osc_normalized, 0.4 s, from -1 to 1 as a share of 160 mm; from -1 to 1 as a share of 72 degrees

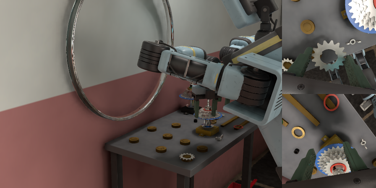R 374 -188 139, 6 10 -99, -86 51 0, 55. L 356 12 132, 4 -1 -100, -60 -80 -2, 64. Base. Camera -356 1330 620, 60 -76 -26, -79 -62 -1

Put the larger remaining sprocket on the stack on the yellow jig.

[-0.262, -0.225, -0.454, 0.074, -0.020, 0.503, 0.00, 0.186, -0.446, 0.303, -0.011, -0.027, -0.070, 0.06, 0.000, 0.000, 0.000]
